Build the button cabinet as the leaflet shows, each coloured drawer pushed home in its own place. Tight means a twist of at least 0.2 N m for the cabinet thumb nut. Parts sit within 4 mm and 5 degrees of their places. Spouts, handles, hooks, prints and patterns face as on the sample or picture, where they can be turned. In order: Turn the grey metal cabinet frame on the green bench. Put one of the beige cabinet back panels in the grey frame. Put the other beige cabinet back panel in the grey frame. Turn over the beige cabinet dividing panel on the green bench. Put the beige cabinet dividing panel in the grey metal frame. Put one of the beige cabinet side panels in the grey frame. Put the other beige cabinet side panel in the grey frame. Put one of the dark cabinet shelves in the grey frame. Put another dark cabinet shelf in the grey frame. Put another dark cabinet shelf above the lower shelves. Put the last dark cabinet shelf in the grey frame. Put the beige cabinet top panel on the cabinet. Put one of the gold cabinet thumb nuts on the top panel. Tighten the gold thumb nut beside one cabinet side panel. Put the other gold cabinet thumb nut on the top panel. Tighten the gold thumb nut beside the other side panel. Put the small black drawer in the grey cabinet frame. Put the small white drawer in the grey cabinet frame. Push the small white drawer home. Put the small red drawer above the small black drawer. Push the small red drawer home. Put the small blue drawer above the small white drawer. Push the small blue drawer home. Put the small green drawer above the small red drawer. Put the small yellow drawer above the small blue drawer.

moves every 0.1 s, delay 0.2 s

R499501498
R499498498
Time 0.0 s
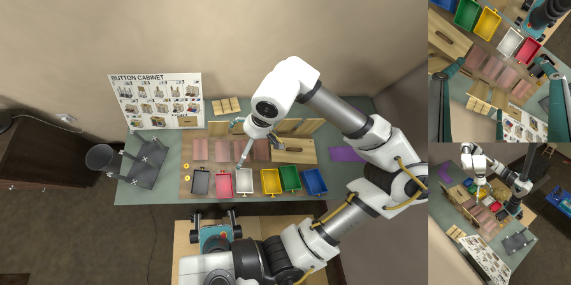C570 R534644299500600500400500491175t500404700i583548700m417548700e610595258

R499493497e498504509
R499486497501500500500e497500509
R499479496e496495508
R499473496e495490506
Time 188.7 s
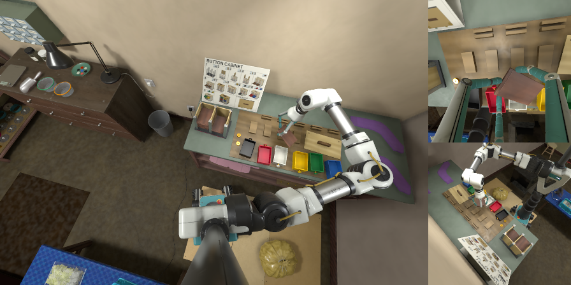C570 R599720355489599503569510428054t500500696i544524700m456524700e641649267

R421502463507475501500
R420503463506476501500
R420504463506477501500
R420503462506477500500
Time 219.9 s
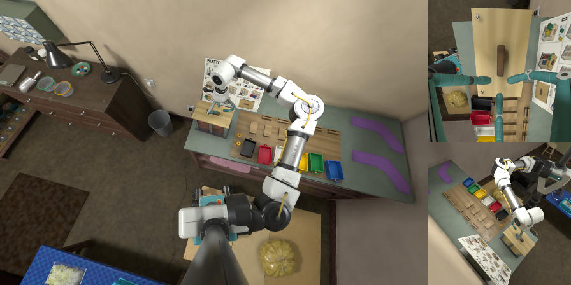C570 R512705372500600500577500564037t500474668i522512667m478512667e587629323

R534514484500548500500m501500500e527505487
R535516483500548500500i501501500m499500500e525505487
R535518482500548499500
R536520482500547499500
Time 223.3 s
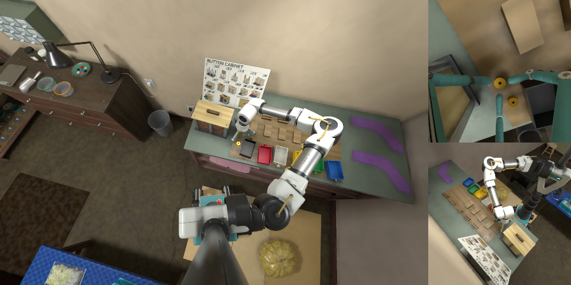C570 R544756356500600500534500406038t500475668i522513667m478513667e613646310

R499513498
R499511498
R499508498
hold
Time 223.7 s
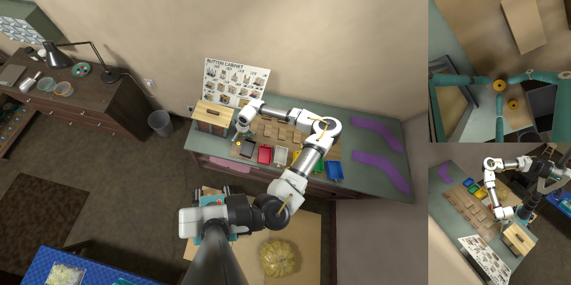C570 R545759356500600500534500406038t500475668i522513667m478513667e613648310

hold
hold
R499501499
hold
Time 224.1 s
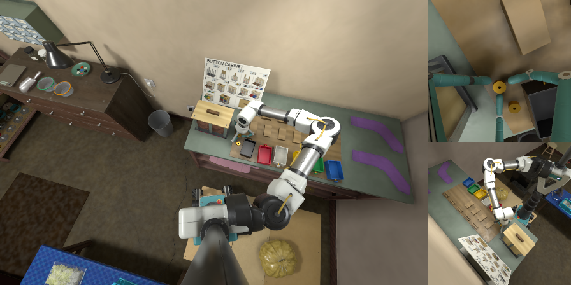C570 R545761356500600500534500406038t500475668i522513667m478513667e613649311

hold
Rt500505500i496497500m504498500
hold
Rt500505500i496498500m504498500
Rt500505500i496498500m504498500
Rt500505500i496498500m504498500
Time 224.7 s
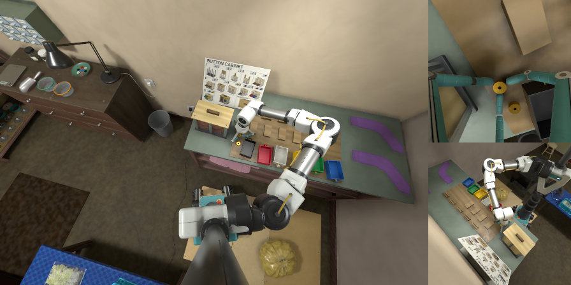C570 R544761356500600500534500406029t500480668i519510667m481511667e613649311

Rt500505500i496498500m504498500
R500500498t500503498i497498498m503498498
Rt500508494i490494494m510494494
Rt500514490i483490489m517490489
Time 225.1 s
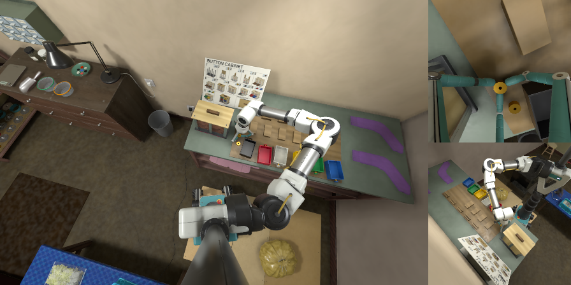C570 R544761356500600500534500406023t500484668i516510668m484510668e613649311

Rt500515490i482489488m518489488
Rt500513492i482489489
Rm517489489
Rm517489490
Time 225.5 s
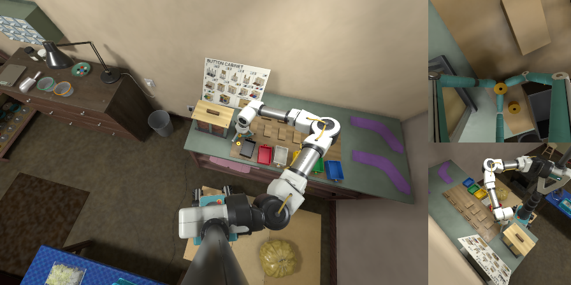C570 R545761356500600500534500406020t500486665i515509666m485509666e613649311

hold
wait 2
R499492499
R500483498500498500500
R502470495500489500500
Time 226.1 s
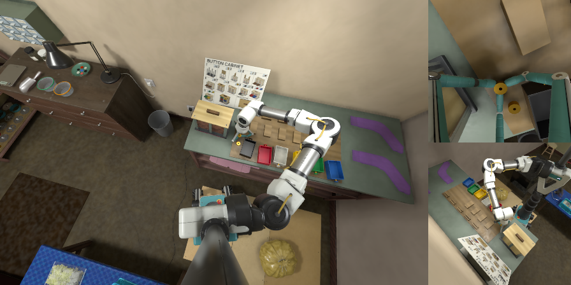C570 R545761356500600500534500406020t500486665i515509666m485509666e613649311

R506462492500478500500
R510462489500467500500e511487488
R513465486500459500500
R514469485500454500500t500512494m518490489
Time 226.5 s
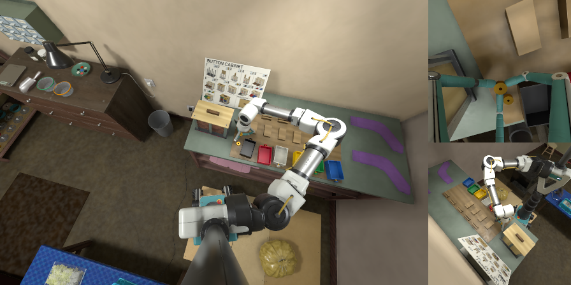C570 R546752355500600500547500412020t500486665i515509666m485509666e615646308

R513470485500452500500
R509471486499451499500
R504469487500451499500
R495469488500450499500e499491499
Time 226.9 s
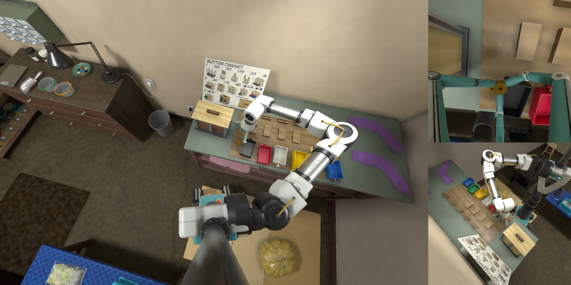C570 R550743352500600501583501444020t500485666i515509666m486509666e621644302

R487468490500451500500e493490505
R476467493499451500500e486487513
R466465497499451500500e477485521
R453464499500451499500
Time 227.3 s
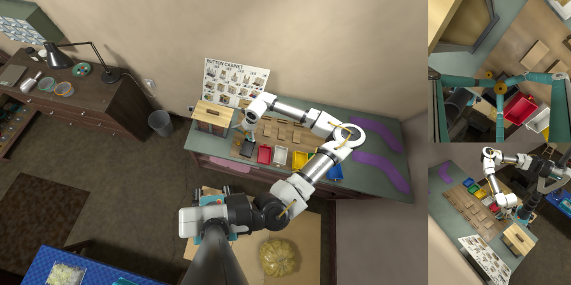C570 R549733348500600501600500495020t500485666i515509666m486509666e623640299

R442462501500451499500
R434462503500451500500
R429461504500451500500
R427461504500451500500e440484537
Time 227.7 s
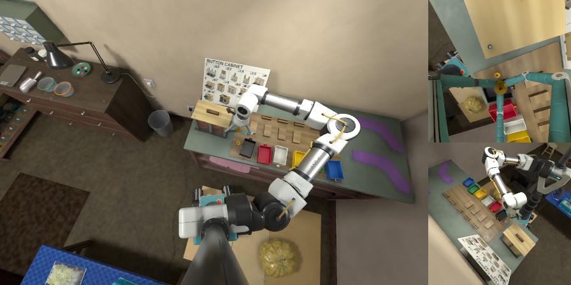C570 R534721348500600500588499547020t500485666i515509666m486509666e615634306

R426461504500451500500e438485534
R428464506500451500500e436488531
R430469509500451501500e436494528
R435477514500451501500
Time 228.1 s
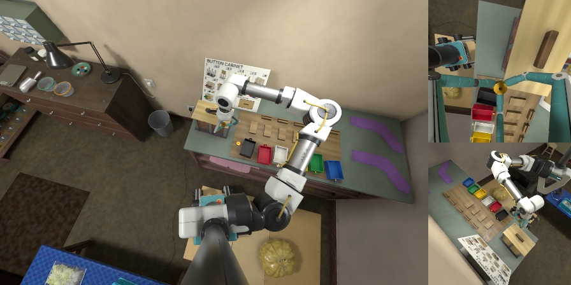C570 R512708350501600500551500586020t500485666i515509666m486509666e598627317

R439487520500451501500t500512494i482490489m517489490
R445499528500451500500
R451511535500451500500
R457522543500451500500
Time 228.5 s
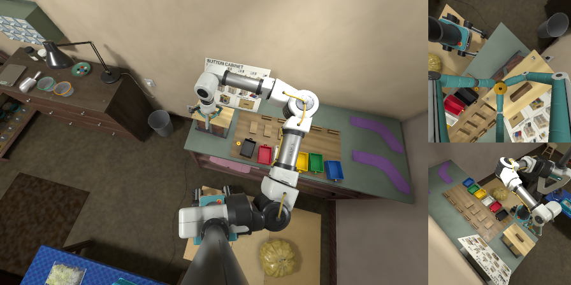C570 R492701356500600500499500600020t500485666i515509666m485509666e579625324

R463529545501452500500
R470532538501460501500
R478531528501470501500
R487524515501482501500
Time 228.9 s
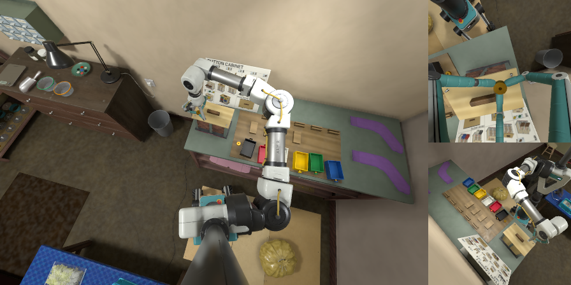C570 R479707369501600499449501586020t500485666i514509666m485509666e562631330

R494517506
R497510501
R498505499501499500500
hold
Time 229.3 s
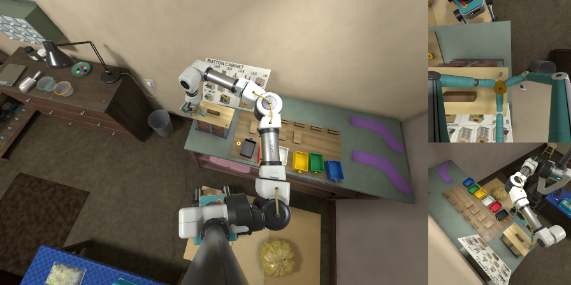C570 R475715375500600499433500574020t500485666i514509666m485509666e555638332

hold
hold
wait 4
R498502492e493504501
R497503487e494504501
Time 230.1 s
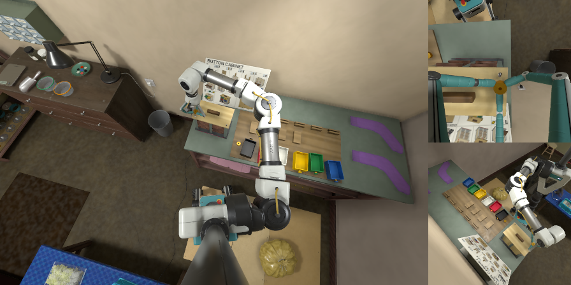C570 R475716375500600500432500574020t500485666i514509666m485509666e555638332

R496505486e493503501
R497505488e494505501
R497506492e492508502
R498505495
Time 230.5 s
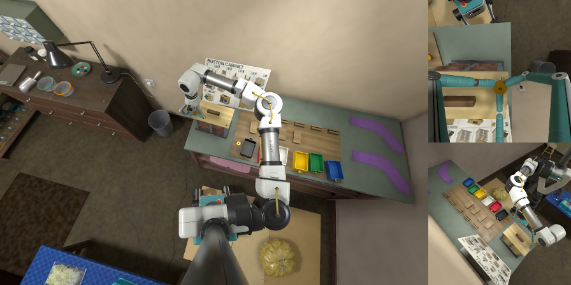C570 R474717372500600500432500574020t500485666i514509666m485509666e556637332

R499504497
R499503497
hold
hold
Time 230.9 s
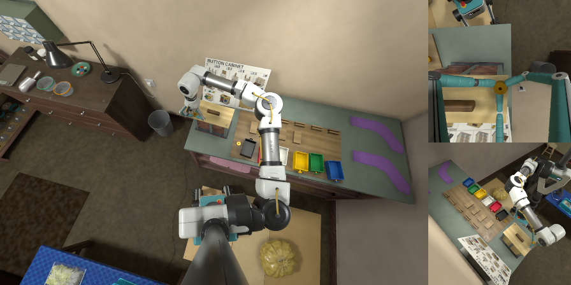C570 R474717371500600500432500574020t500485666i514509666m485509666e556637332

hold
hold
R499502498
R499503499
R499504499
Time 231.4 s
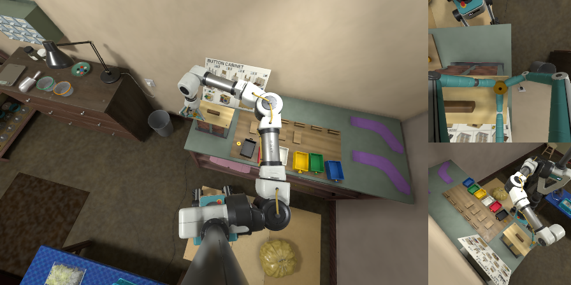C570 R474718370500600500432500574020t500485666i514509666m485509666e556637332

R499503499500502500500
R500502498500512500500
R499502498500525500500
R499502498500545500500
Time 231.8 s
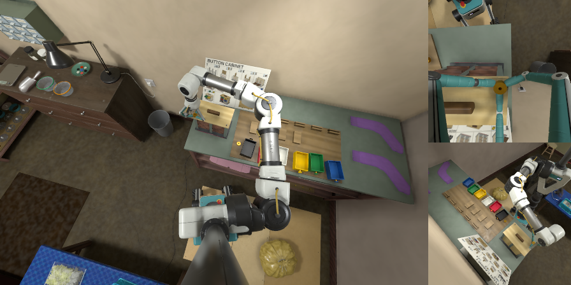C570 R474719371500600500433500574020t500485666i515509666m485509666e556638332

R499501498500562500500
R498501499500573500500
R498502499500578500500e491500500
R498502499500580500500
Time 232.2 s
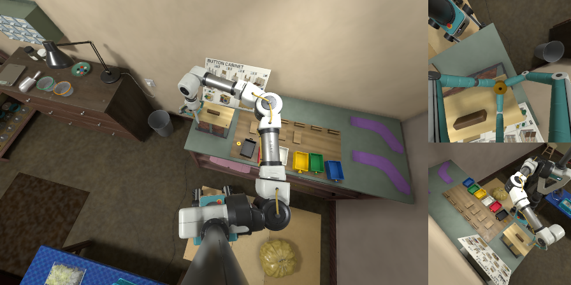C570 R473719371500600500476500597020t500485666i515509666m486509666e556637332

R498501499500581500500
R499501500500581500500
R499501500500581500500
R499501500500581500500
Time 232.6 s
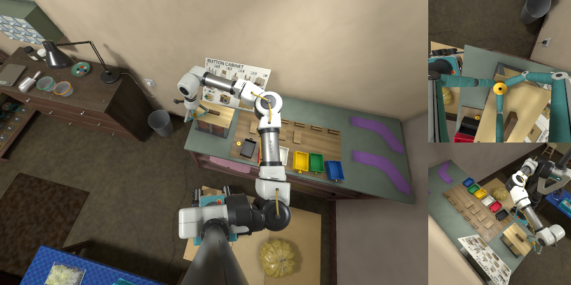C570 R473719371500600500559500581020t500485666i515508665m485509666e555635331

R499501500500582500500
R499501500500582500500e488496499
R500501500500582500500
R500501500500581499500
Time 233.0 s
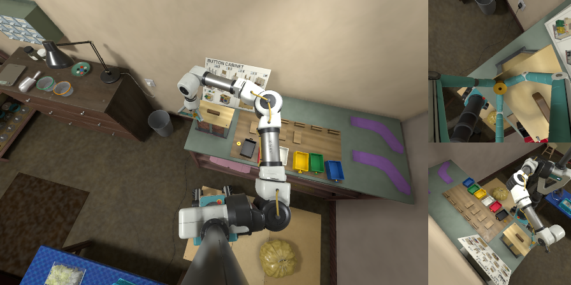C570 R473719371500600500600500505020t500485666i514509665m485509666e554633331

R500501500500581500500
R500502500500581500500
R501501499500581500500e490496499
R501501499500581500500
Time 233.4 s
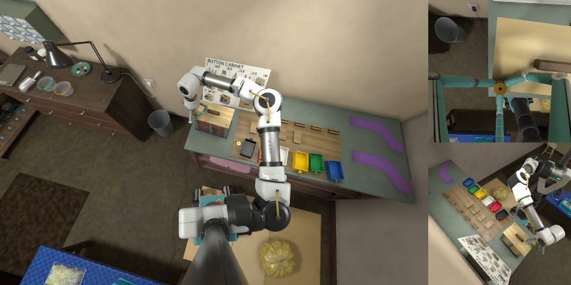C570 R473719371500600500567500426020t500485666i514509665m485509666e553629330

R501501499500581500500
R501501499500582500500
R501501499500582500500
R501502498500581500500
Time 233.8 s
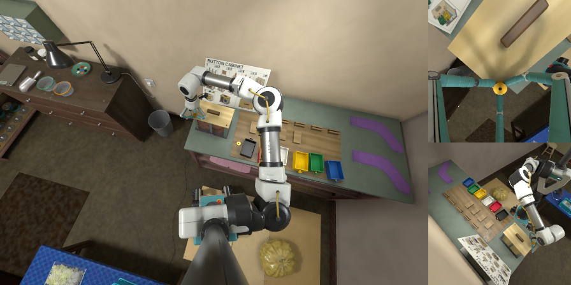C570 R474719372500600500485500401020t500485666i514509665m485509666e552625329

R500501498500581500500
R500501498500581500500e485495498
R500502498499579500500
R500501498500569500500
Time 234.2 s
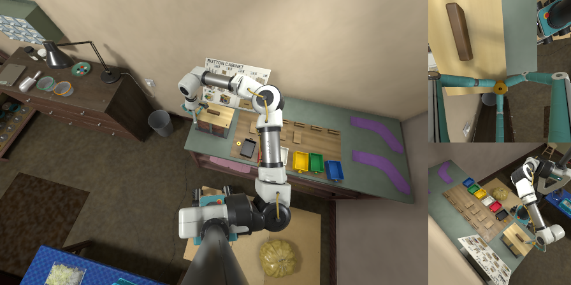C570 R474719371500600501414500450020t500485666i515509665m485509666e551621328

R500501498500554501500
R500501498500535501500
hold
hold
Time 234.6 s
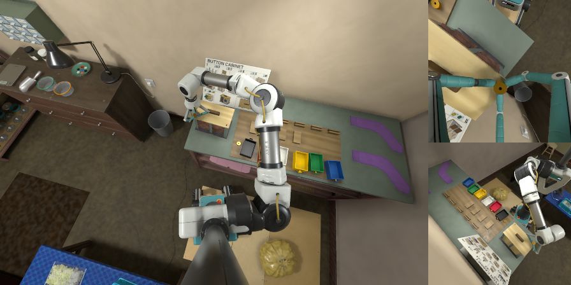C570 R474719371500600500402500519020t500485666i515508665m486509666e548617326

hold
hold
hold
R499499499500498500500t500510495i486493493m513492493
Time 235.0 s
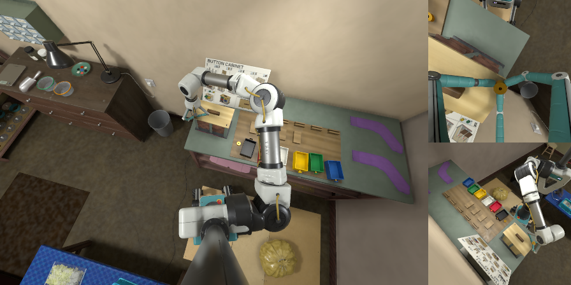C570 R474719371500600500404500530020t500485666i515508665m486509666e548616325

R498497499500495500500t500503498i495497498m505497498
R498497499500485500500t500499500i500500501m500500501
R498498499500473500500t500499500i501500500m499500500
R499498499500454500500t500499499i501500499m499501499
R499499498500438500500t500499499i501500499m499501499
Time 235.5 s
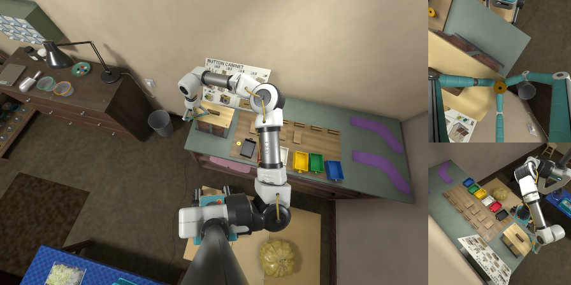C570 R474719371500600500402500521023t500483667i516509667m484509667e548616325

R499500498500427499500t500497499i502501499m497502499
R499501498500422499500
R499501498500421500500t500497500m499501500e497522508
R500500499500420500500t500498501i501501501m499500501
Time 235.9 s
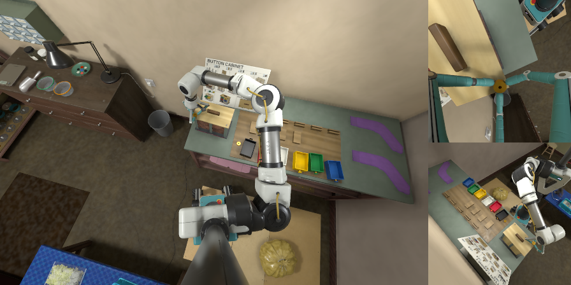C570 R473718371500600500410500456028t500480666i518510666m482511666e550620327

R499500499500420500500
R499501498501419500500t500499501m499500501
R499501498500419500500
R500501498500419500500
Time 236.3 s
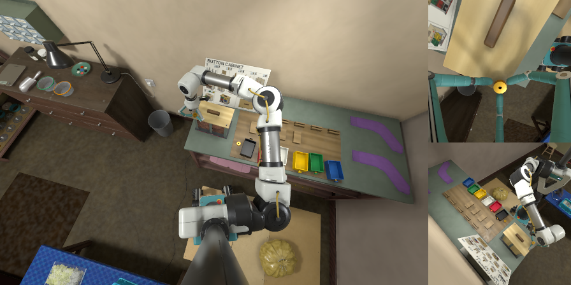C570 R473718371500600500476500403032t500477667i519511667m481511667e551624328

R500500498500419500500
R499501498501419500500
R499500498501419500500e496516504
R499501498500420500500
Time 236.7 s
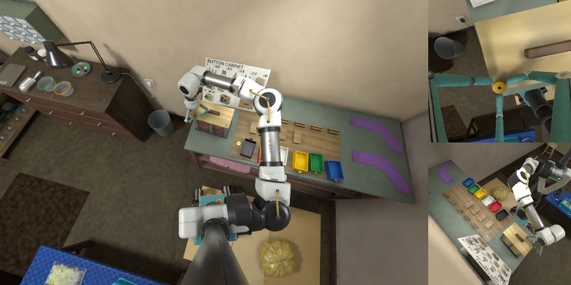C570 R473718371500600500560500420032t500477667i519511667m480511667e553628330

R499500498500420500500
R499500499500420500500
R499500499500419500500
R499500498500419500500e493515504
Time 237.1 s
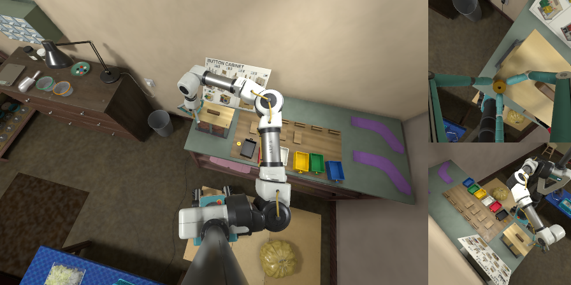C570 R473717370500600500600500495032t500477667i519511667m480511667e554630330

R500501498500419500500
R499500498500419500500
R500501498501419500500
R500501499500419500500
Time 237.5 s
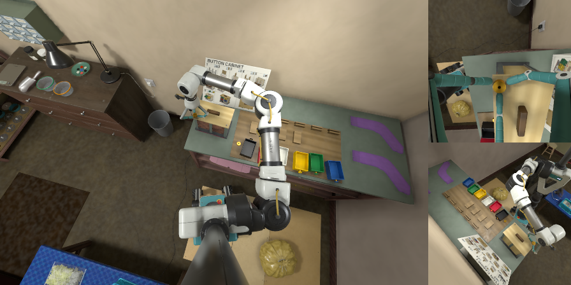C570 R473718371500600500567500574032t500477667i519511667m480511667e555634331

R500501499500419500500
R499500498500422500500e494512502
R499501498501432500500
R499500498501446500500
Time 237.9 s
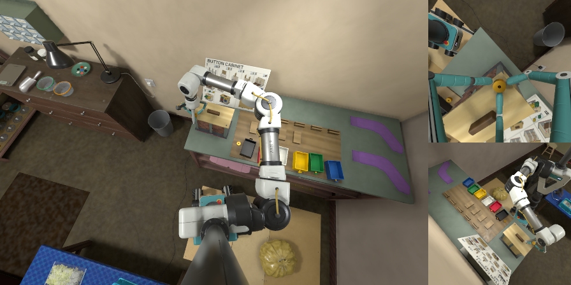C570 R473718371500600500485500599032t500477667i519511667m480511667e555637332

R499500498500466499500
R499500498500482499500
hold
hold
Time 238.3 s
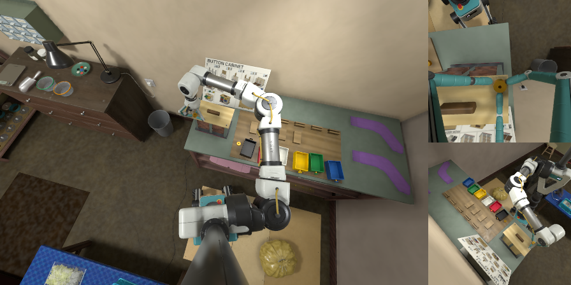C570 R473718371500600500435500576032t500477667i519511667m480511667e556638332

hold
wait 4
R499501498500501500500t500504501i496498501m504498501
R499501498500502500500
R499501498500503500500t500505500i496498500m504498500
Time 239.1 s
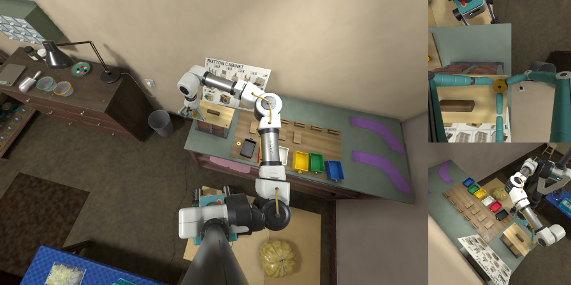C570 R473718371500600500432500573032t500477667i519511667m480511667e555638332

R499501498500503500500t500506500i499499500m505497500
R500500499500503500500t500501500
R499500499500505500500t500502498i497498498m503498498
R499501499500514500500t500506495i492495495m506496495
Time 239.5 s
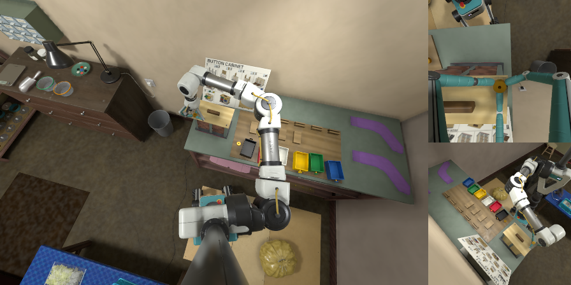C570 R473718371500600500434500575023t500483669i516510668m485509668e555638332

R499501498500527500500t500508495i490495495m507495495
R499500498500545500500
R499500498500561500500
R499500498500572500500e491498500
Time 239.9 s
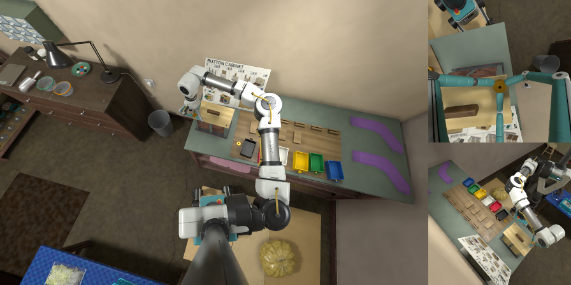C570 R473718371500600500449500586021t500483667i516509667m486508667e555638332

R499500498500578500500m508495496
R499500499501580500500t500508496i491495495m509495495
R499500499500580500500t500509495i490494494m510494494
R499500499500580500500t500510495i489494494m511494493
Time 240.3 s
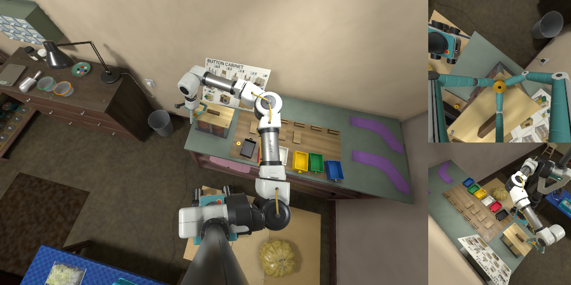C570 R473719371500600500523500597021t500483667i515509667m486508667e555636332

R499500499500581500500m511494494
R499500499500581500500
R499500499500581500500t500509495e491496499
R500500499500581500500
